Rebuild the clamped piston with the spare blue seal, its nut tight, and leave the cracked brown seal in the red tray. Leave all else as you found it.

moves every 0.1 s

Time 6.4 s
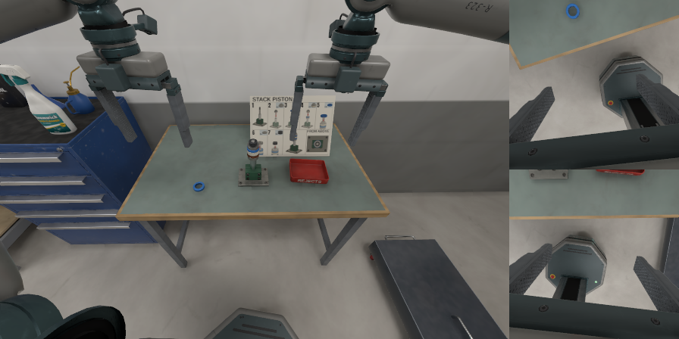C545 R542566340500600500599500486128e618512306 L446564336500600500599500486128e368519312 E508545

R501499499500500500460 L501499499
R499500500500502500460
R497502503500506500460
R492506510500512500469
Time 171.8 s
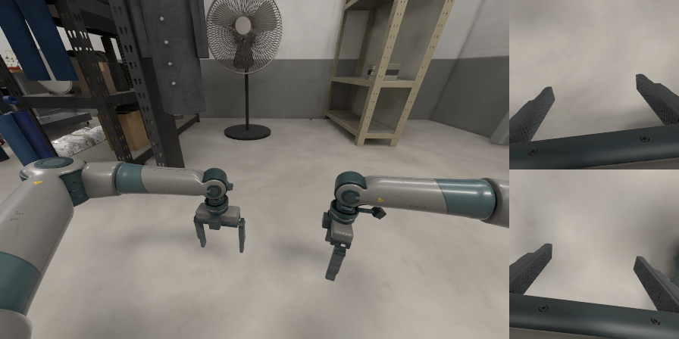C529 R561633344500600500468500405128e631551301 L473638357500600500599500485128e390555334 E509529

B542453499
B545451499
B547448498
B549446499
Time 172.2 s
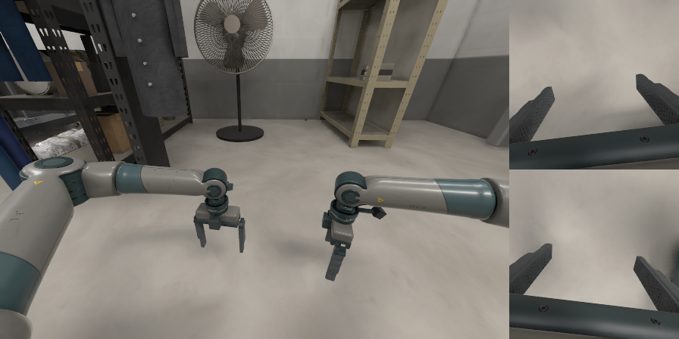C529 R561633344500600500468500405128e630551300 L473638357500600500599500485128e389555334 E509529

B551444499
B552444499
B552443498
B552443499
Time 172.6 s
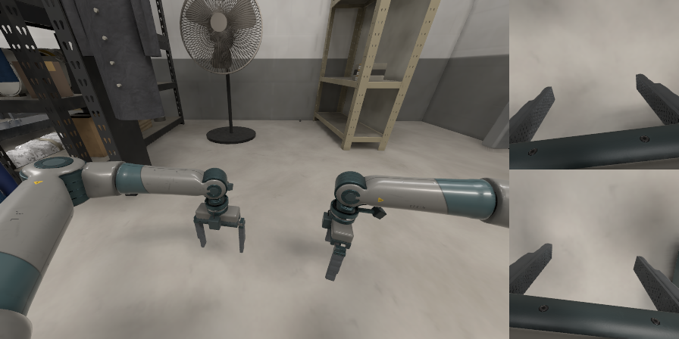C529 R561633344500600500468500405128e630551300 L473638357500600500599500485128e389555333 E509529

B552443499
B551443499
B550444498
B549446498
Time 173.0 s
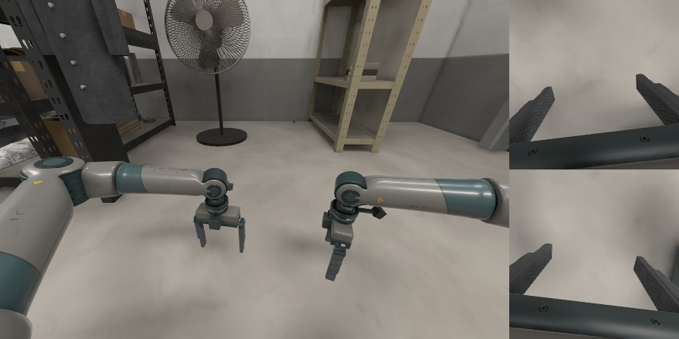C529 R561633344500600500468500405128e630551300 L473637357500600500599500485128e389555334 E509529

B547449499
B544452499
B542455499
B539457499
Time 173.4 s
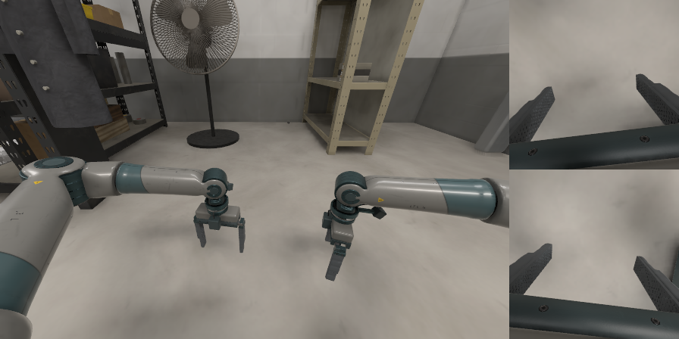C529 R561633344500600500468500405128e631551300 L473637357500600500599500485128e390555334 E509529

B536461499
B531465499
B527470499
B523474500
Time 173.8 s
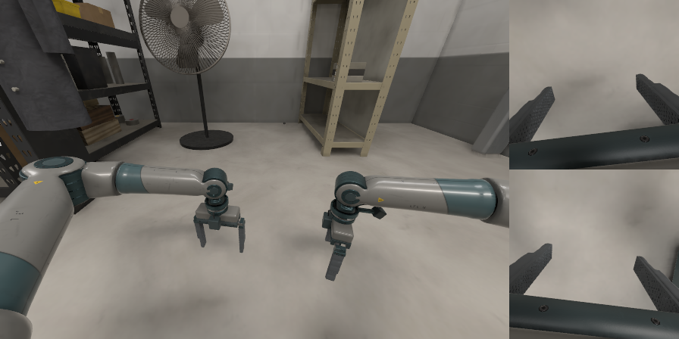C529 R561633344500600500468500405128e632551301 L473637357500600500599500485128e391555335 E509529

B520479500
B515484500
B510489499
B505494500
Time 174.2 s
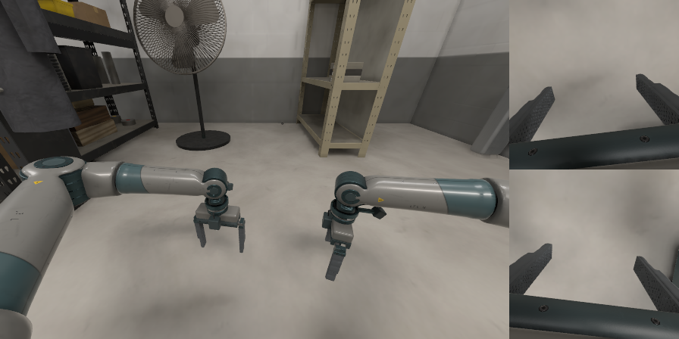C529 R561633344500600500468500405128e633551302 L473637357500600500599500485128e392555335 E509529

B503498500
B504499500
B508499500
B512499501
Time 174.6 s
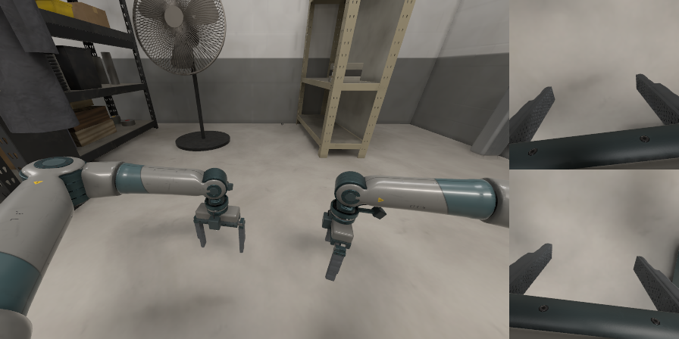C529 R561632344500600500468500405128e633551302 L473637357500600500599500485128e392555335 E509529

B516500501
B521499500
B525499500
B529498501
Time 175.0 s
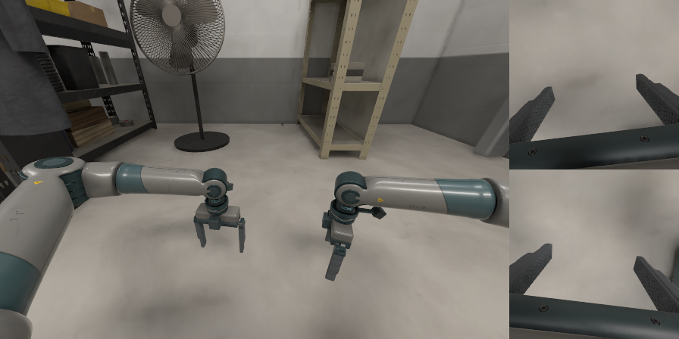C529 R561633344500600500468500405128e633551301 L473638357500600500599500485128e392555334 E509529

B532498501
B536498501
B540498501
B544498502
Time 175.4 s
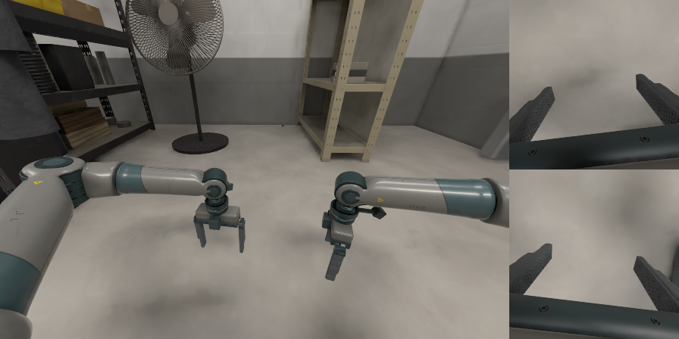C529 R561633344500600500468500405128e633551300 L473637357500600500599500485128e392555334 E509529

B548497502
B551497501
B555497501
B557497501
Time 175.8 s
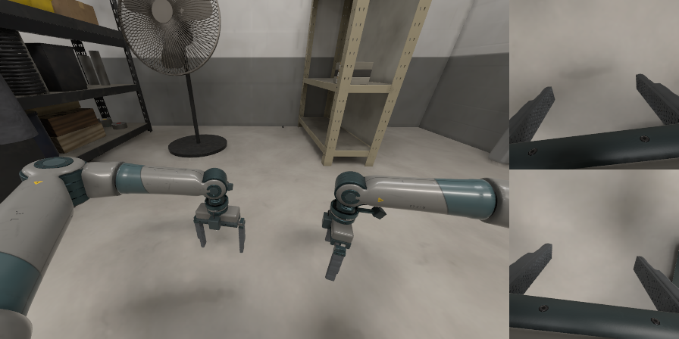C529 R561633344500600500468500405128e633551299 L473637357500600500599500485128e392555333 E509529

B560497502
B563496502
B566496502
B568496502
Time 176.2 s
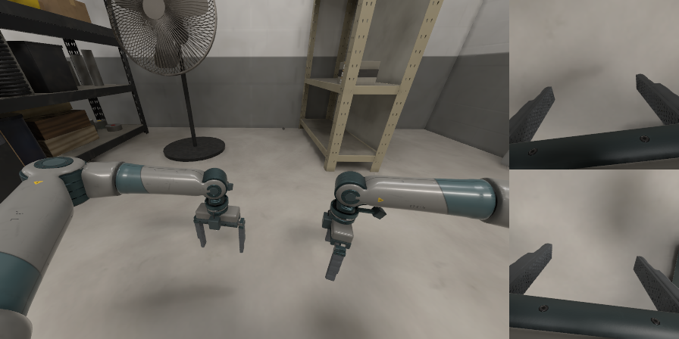C529 R561633344500600500468500405128e633551299 L473637357500600500599500485128e392555332 E509529

B570497502
B572496502
B574496502
B576496502
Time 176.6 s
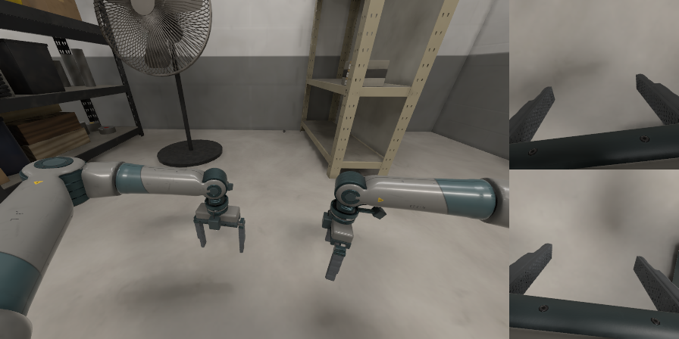C529 R561633344500600500468500405128e633551298 L473637357500600500599500485128e391555332 E509529

B577496502
B578496502
B579495502
B580495502
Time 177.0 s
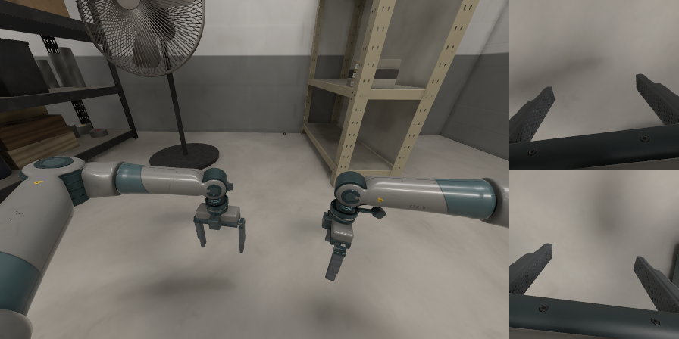C529 R561633344500600500468500405128e633551298 L473637357500600500599500485128e391555332 E509529

B580496503
B580496503
B580496502
B580495502
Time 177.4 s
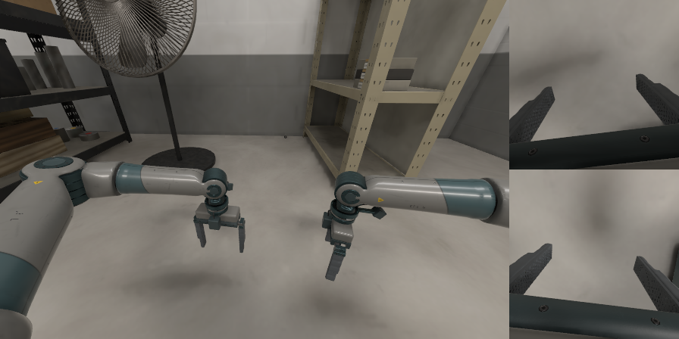C529 R561633344500600500468500405128e633551298 L473637357500600500599500485128e391555332 E509529

B580496502
B579496502
B578496502
B577496503
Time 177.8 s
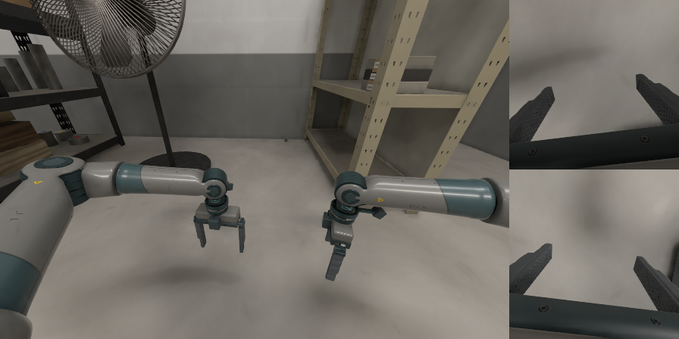C529 R561633344500600500468500405128e633551298 L473637357500600500599500485128e392555332 E509529

B576496502
B574496502
B572496502
B570496502
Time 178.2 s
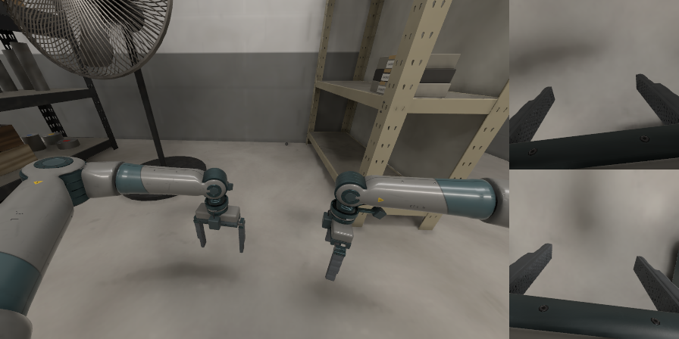C529 R561633344500600500468500405128e633551299 L473637357500600500599500485128e392555332 E509529

B568496502
B566496502
B563496502
B560497501
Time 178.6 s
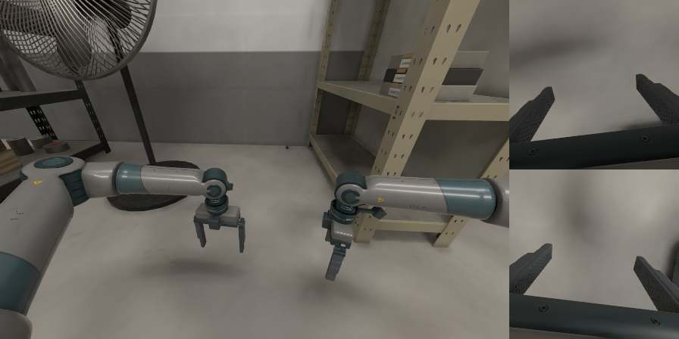C529 R561633343500600500468500405128e633551299 L473637357500600500599500485128e392555333 E509529

B557497502
B554497502
B551497502
B548497501
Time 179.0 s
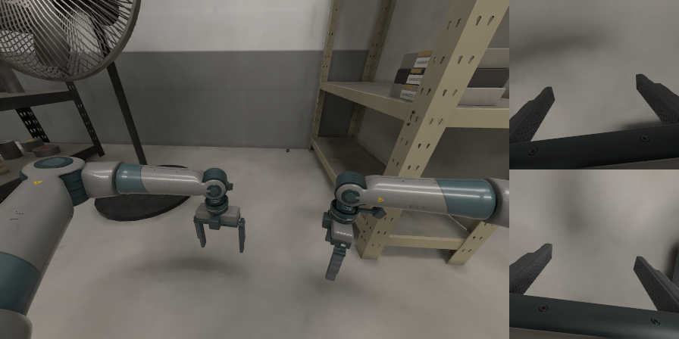C529 R561633344500600500468500405128e633551300 L473637357500600500599500485128e392555333 E509529

B545498501
B541498501
B537498501
B532498501
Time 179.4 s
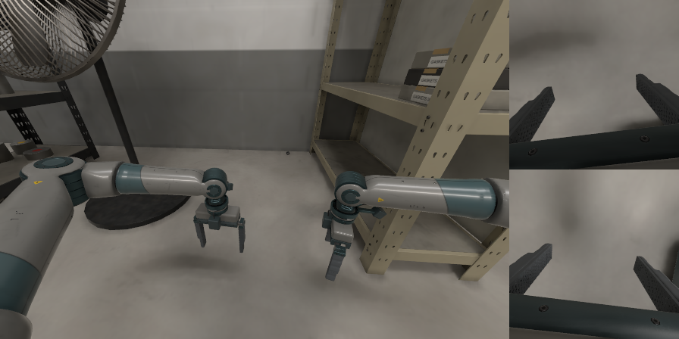C529 R561633344500600500468500405128e633551300 L473637357500600500599500485128e392555334 E509529

B529498501
B525499501
B521499500
B516499500
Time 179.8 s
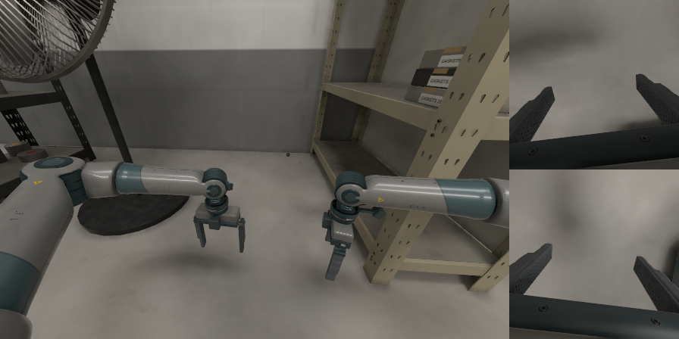C529 R561633343500600500468500405128e633551301 L473637357500600500599500485128e392555335 E509529

B512499500
B508499501
hold
hold
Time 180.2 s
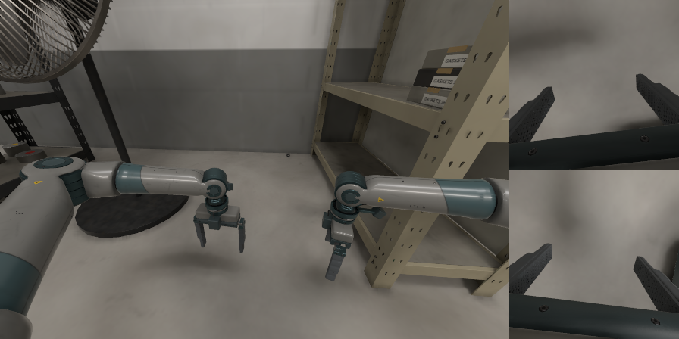C529 R561633343500600500468500405128e633551302 L473637357500600500599500485128e392555336 E509529

hold
R501501501501497499460
R501503502502493497460
R502507503504488494460
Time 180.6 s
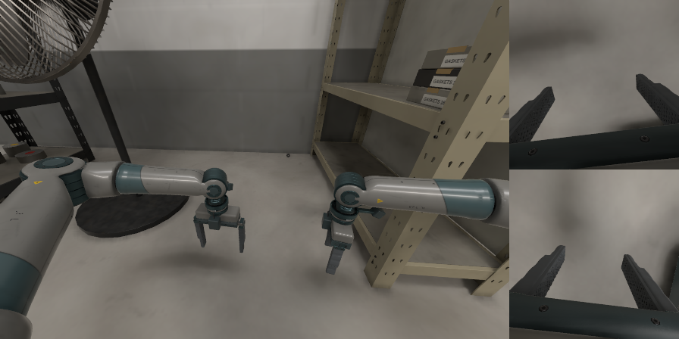C529 R561633344502600501472502404077e633551302 L473637357500600500599500485128e392555336 E509529

R503509505505484492474
R504510505505481491500
R504510506505480491500
R504510506506479491500
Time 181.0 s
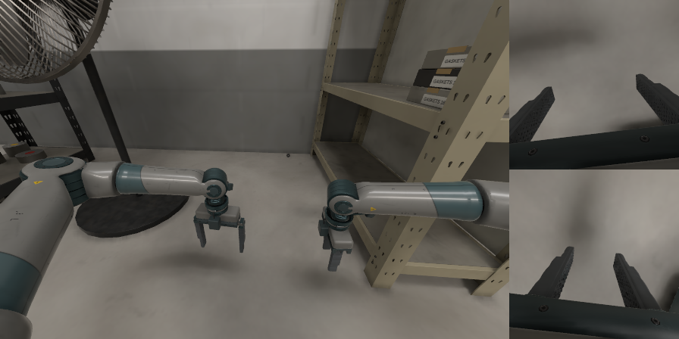C529 R563637346511599508494509401062e630551305 L473637357500600500599500485128e392555336 E509529

R503510506506480491500
R503510507506480491500
R503510507506480490500
R503510507506480490500
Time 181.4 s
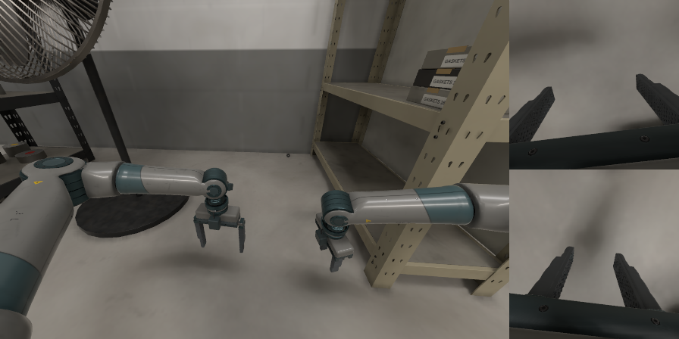C529 R564641348518597518519515403062e628552307 L473637357500600500599500485128e392555336 E509529

R503510507506480491500e492500506
R503510507506480491500
R503510507506480491500
R502510506506480491500
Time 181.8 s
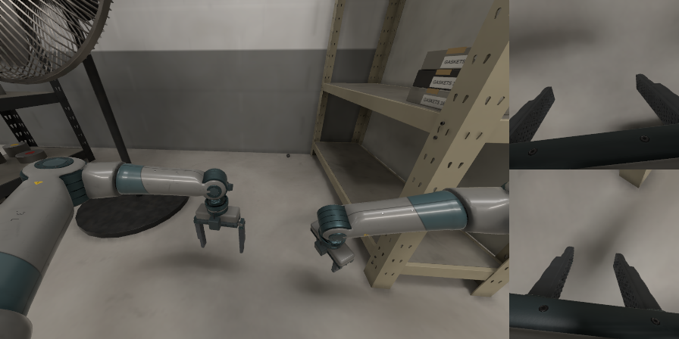C529 R565645351523593530542518411062e626552309 L473638357500600500599500485128e392555336 E509529

R501510506506480491500
R501509506506480491500
R501509507506480491500
R502509507506480491500
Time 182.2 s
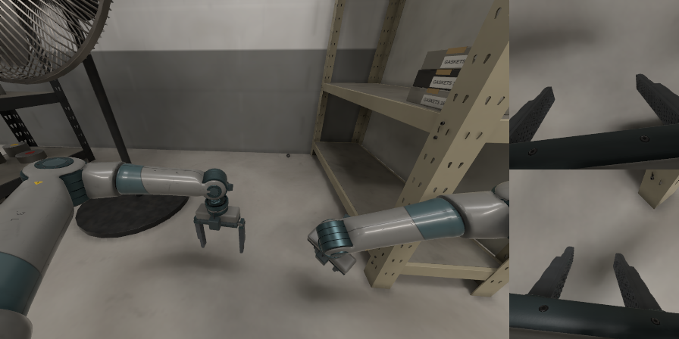C529 R565648353524588541564518425062e625554310 L473638357500600500599500485128e392555336 E509529

R502510507506480491500
R501510507506480490500
R501509506506480490500
R500509507506480490500
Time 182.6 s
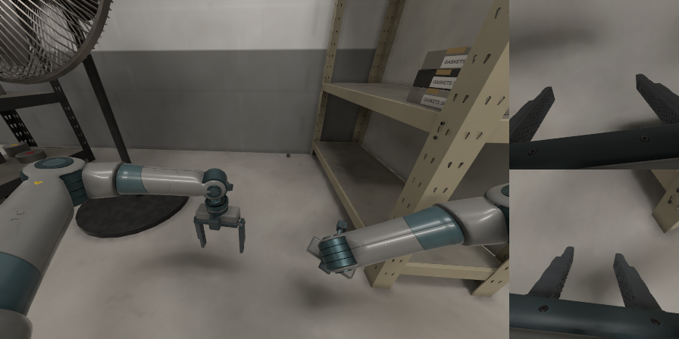C529 R566652355523582553581514443062e624556310 L473638357500600500599500485128e392555336 E509529

R500509506505480491500e501503500
R500509506505480491500
R500509506506480491500e506511497
R500509506506480491500e510518491
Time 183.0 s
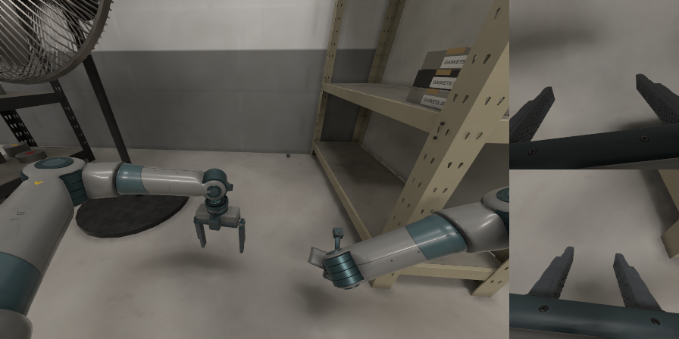C529 R565655358517576562593508464062e625557310 L473638357500600500599500485128e392555336 E509529

R500510506506480491500e515526488
R500508505505483492500e515523488
R500505504504487494500e512517490
Re507510494
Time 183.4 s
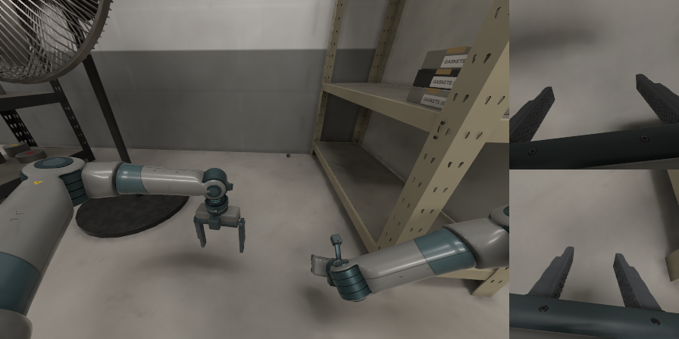C529 R565657359512572569598501483062e629564306 L473638357500600500599500485128e392555336 E509529

R500501501501496499500
hold
R500499500
hold
hold
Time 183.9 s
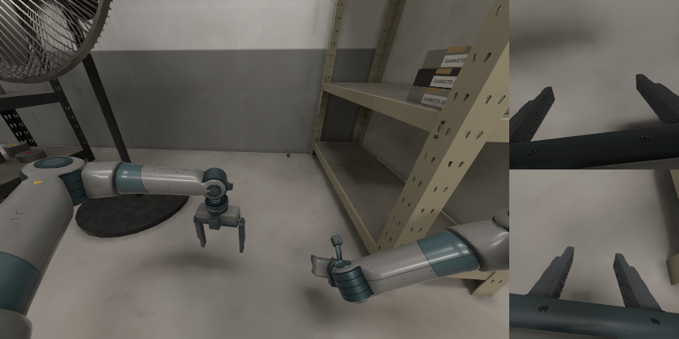C529 R565657359510571569599501485062e630565305 L473637357500600500599500485128e392555336 E509529

hold
hold
R500499501
hold
hold
R500499500
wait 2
Re495495504
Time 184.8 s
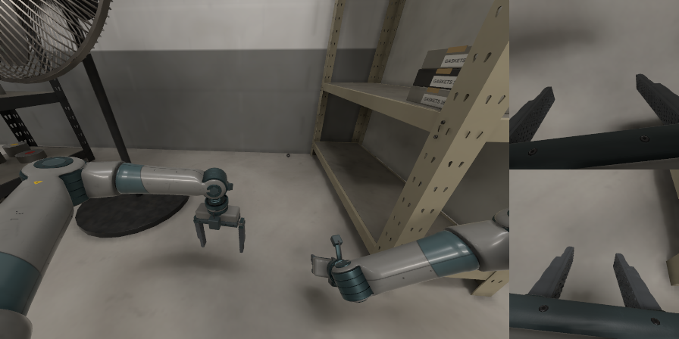C529 R565657360510571569599501485062e630565305 L473637357500600500599500485128e392555336 E509529

Re488484510
Re480472516
Re474466519
Re470463520
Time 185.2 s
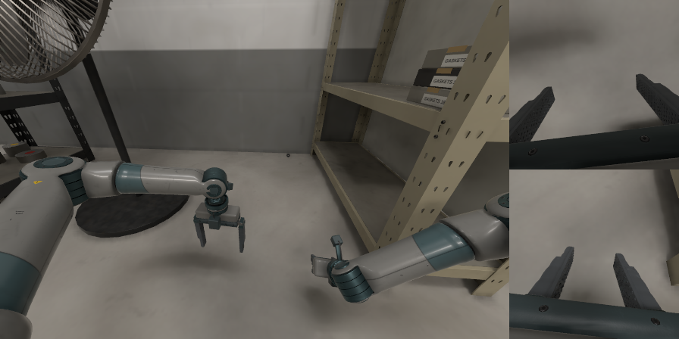C529 R565658360510571570599501485062e625558309 L473637357500600500599500485128e392555336 E509529

Re466465520
Re468469517
hold
hold
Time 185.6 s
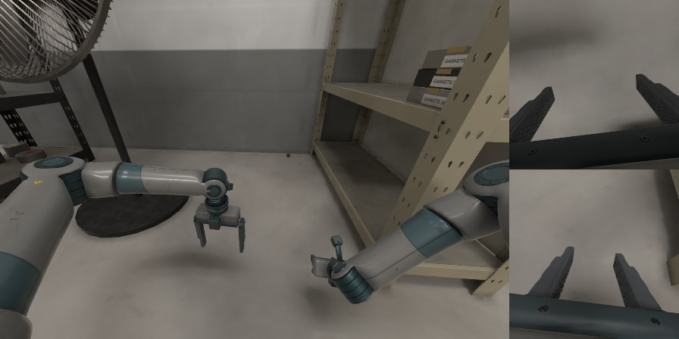C529 R565657360510571570599501485062e616547315 L473637357500600500599500485128e392555336 E509529

hold
hold
hold
B503505501
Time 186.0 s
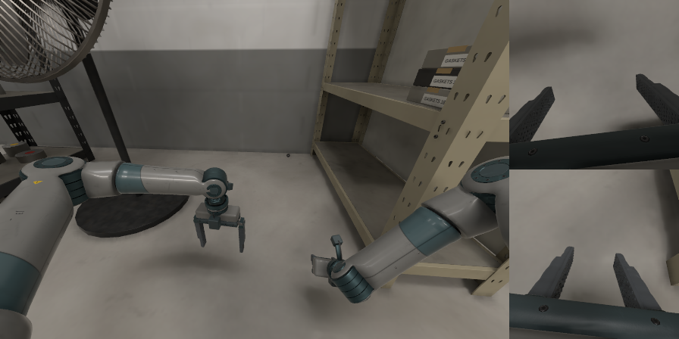C529 R565657360510571569599501485062e615546315 L473637357500600500599500485128e392555336 E509529

B509515503
B516529505
B523541507
R500499500 B527549508
